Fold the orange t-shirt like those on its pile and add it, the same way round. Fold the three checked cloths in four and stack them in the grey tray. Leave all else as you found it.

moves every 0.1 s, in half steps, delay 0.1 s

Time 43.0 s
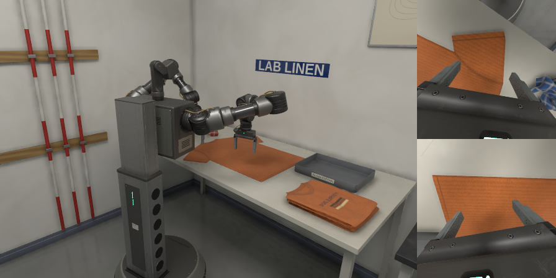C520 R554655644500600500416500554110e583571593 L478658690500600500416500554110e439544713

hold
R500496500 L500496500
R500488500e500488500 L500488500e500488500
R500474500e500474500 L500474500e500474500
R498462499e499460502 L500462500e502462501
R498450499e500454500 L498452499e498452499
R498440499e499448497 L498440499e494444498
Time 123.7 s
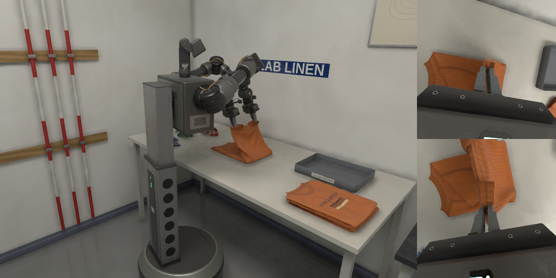C520 R542634695529595512563490423008e560532656 L581633728538592514561487422006e513541753

R461550541508498507500 L465552538502498501500
R464552540508498507500 L467552539501498503500
R467552539508496507500 L467552539e487526525
R467552537510496508500e499564519 L467552537501498503500e487526523
R468554535510496508500e508576514 L468552535504498501500
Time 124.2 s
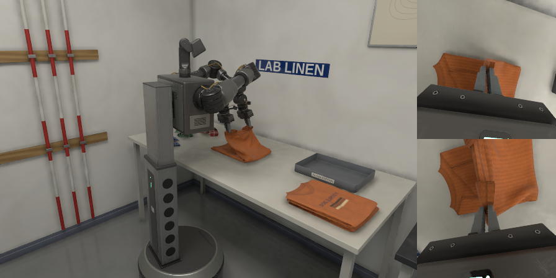C520 R534646705523596518565498424008e558545663 L573646738536592515562489422006e509548761

R468556535511496510500 L469554533
R470556536509496510500e504572508 L471556534504500501500e479554535
R471556534510496508500e504572506 L470558536e477558534
R469558533510496508500e506586500 L471560532501498503500e482554525
R472560530510496508500e508588496 L474560531501498503500e484548520
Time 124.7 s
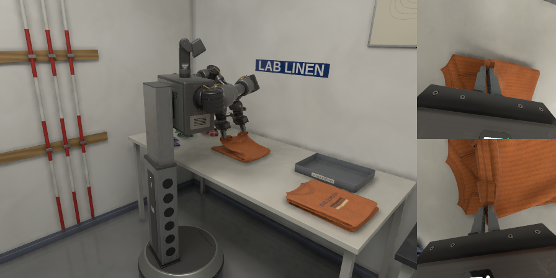C520 R527659714516595525567509427008e559562666 L566659746535592518562492422006e505558768

R475560527508498507500e502592494 L475560527e478560524
R478560526507498505500e492584497 L478560526502500501500e474564525
R478556524e485578499 L478556524
R480548520e484568498 L482548521
R487536512e485550499 L487536512
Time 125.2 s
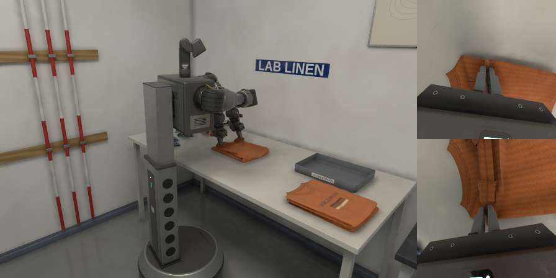C520 R521674721511595531568516429008e557585666 L560674754533592519563493423006e499572773

R493524506 L493524506
hold
hold
R497500501
hold
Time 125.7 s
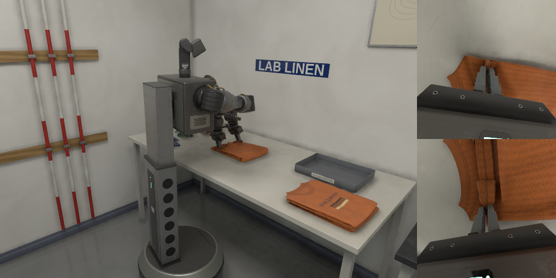C520 R519678722511594531568516429008e556589666 L558678755533592519563493423006e499575774

L500500500
hold
hold
R500500500500500500497
R499502502501500503508 L497502501501498503510
R497502503 L494504504503498503500
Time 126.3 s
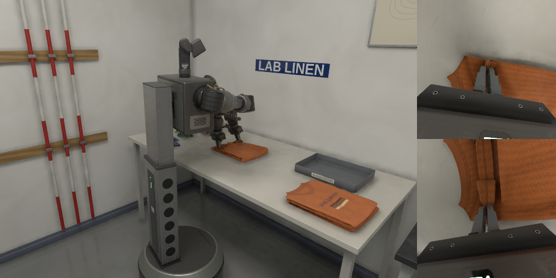C520 R519678723511594531568516429007e556589666 L558678755533592519563493423006e499575774

R493504506503498503525 L493504506506498507522
R490504509505498504500 L490504511508496507500
R486506514505498504508e500522494 L486504514508496507507
R482506519506498507500 L482506521510494508500
R478506524506496507500 L478506524511494510500e507508494
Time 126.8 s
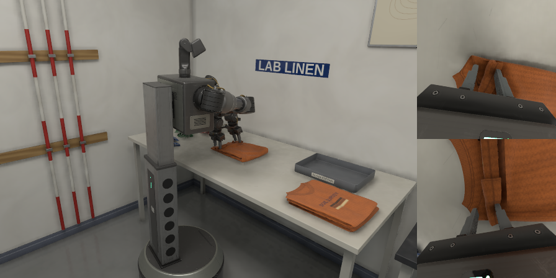C520 R517679725507594535569521430038e556592665 L555679758528593526566501425037e501575772

R473506528508496507500 L472506530512492513500e507510494
R469508533510496508500e488528498 L469504533512492513503
R465508538511496510500 L467504537512492513500
R464506540511496510503 L470502536513494511500
R463506542511496510500 L468504535511494510500e494512504
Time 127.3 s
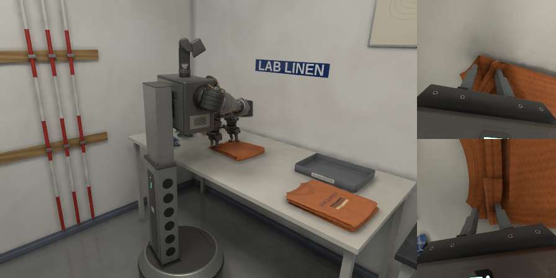C520 R510680733500591541569530434038e553597665 L549680766517592536569515429040e502576771

R464506540510496512500e488528498 L467502537509494510500e486518508
R469506531510496512500e496534488 L467502537507496509500e486514514
R480504520509496510500e504534484 L471498534507496509503
R491492507 L471486526
R496472499503498503503 L473468522501498504500
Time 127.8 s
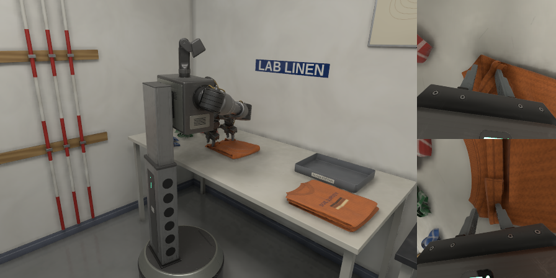C520 R504679739493588547569538438040e552601664 L542679772510590542570523433040e500577773

R499446491 L472444519
R502426484 L471424515499500504505
R507416475 L474416507
R510420472 L478420501499500504500
R511436476 L485438501
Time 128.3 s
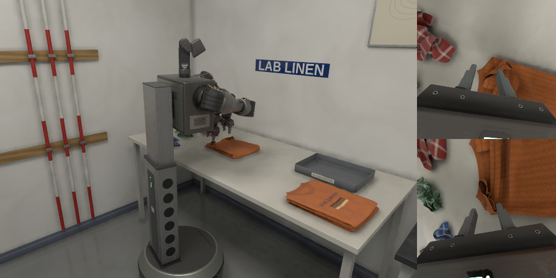C520 R505663735492587548569540439043e558593663 L535663776508591541570524433045e492565779

R508458484 L489458500497500501500
R505480493 L493480502
hold
hold
hold
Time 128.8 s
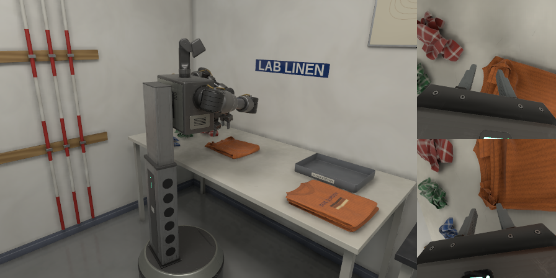C520 R506657733492588548569539439043e560589663 L534657776508591540570524432045e490561780

hold
hold
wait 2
R500496500 L500496500
R500486500e500484500 L500486500e503482497
R498470499e501468498 L500470500e503464497
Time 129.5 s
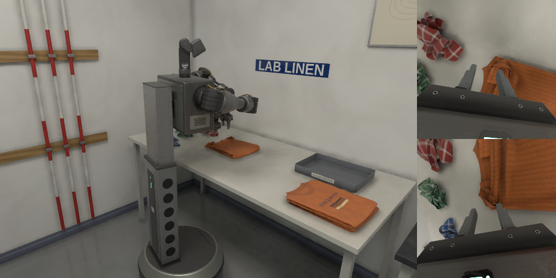C520 R506657733492588548569539439043e560589663 L534657776508591540570524432045e490561780

R498452499e501452498 L500452500e503450497
R499442497e502444501 L501440498e500444500
R501438498e502442501 L501438498e498444499
R500442500e502446501 L500442500e500446500
R500446500e500448500 L500448500e500448500
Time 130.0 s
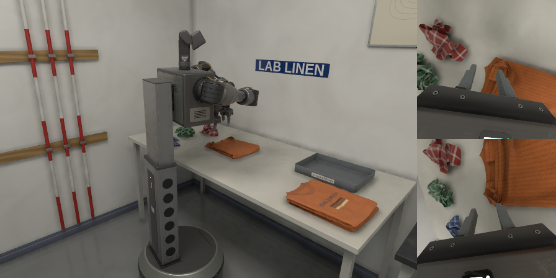C520 R506644733492587548569539439043e560576663 L534644776508591540570524432045e490548780

R500450500e500450500 L500450500e500450500
R500452500e502450501 L500452500e501452498
R500460500e501458498 L500458500e500458500
R498460499e501460498 L500460500e503460499
R500464500e499462496 L501466498e504462499
